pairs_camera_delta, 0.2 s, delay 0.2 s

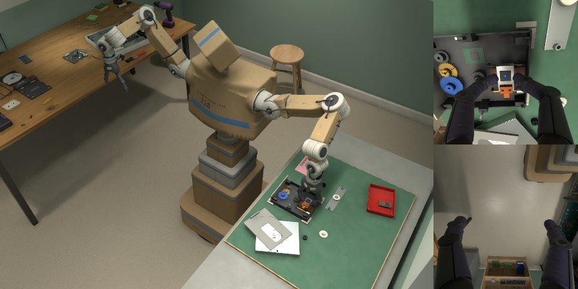R -503 -293 1900, 2 71 70, 80 41 -44, 126, tips 0 -74 146, 0 74 147. L 394 246 1642, 1 71 71, 79 42 -44, 23, tips 0 20 146, 0 -19 146. Base. Camera 1386, -2 -71 -70

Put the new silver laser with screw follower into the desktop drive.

R: position x=+0 y=+0 z=+0 | L: position x=+0 y=+6 z=+7 grip=-15 thumb thumb_x=+0 thumb_y=-10 thumb_z=-3 index index_x=+0 index_y=+16 index_z=-6 | base forward=+0 left=+0 turn_left=+0.0
